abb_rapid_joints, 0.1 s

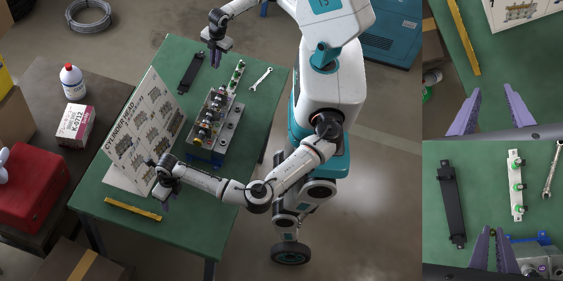R joints 80 59 -81 107 -94 92 -12, 442 -284 947, 0 1 -100, -86 50 0, 12. L joints 82 50 -84 71 86 -88 -5, 550 375 921, -1 0 -100, -43 -90 1, 45. Torso joints 397. Base. Camera 401 1168 2517, 1 -56 -83, -100 -8 4
T_ROB_R: MoveAbsJ [80.2,58.7,-80.7,107.2,-94.3,91.8,-11.8], vmax, fine, tool0;
T_ROB_R: g_MoveTo 12.1;
T_ROB_L: MoveAbsJ [81.9,49.6,-84.3,70.6,85.6,-87.9,-4.6], vmax, fine, tool0;
T_ROB_L: g_MoveTo 44.6;
Set_torso [397.3];
Set_base [0.0,0.0,0.0];

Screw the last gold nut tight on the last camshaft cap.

T_ROB_R: MoveAbsJ [83.6,55.0,-82.2,107.9,-92.3,93.0,-29.6], vmax, fine, tool0;
T_ROB_R: g_MoveTo 0.5;
T_ROB_L: MoveAbsJ [81.9,49.7,-84.3,70.7,85.6,-88.0,-4.5], vmax, fine, tool0;
Set_torso [396.5];
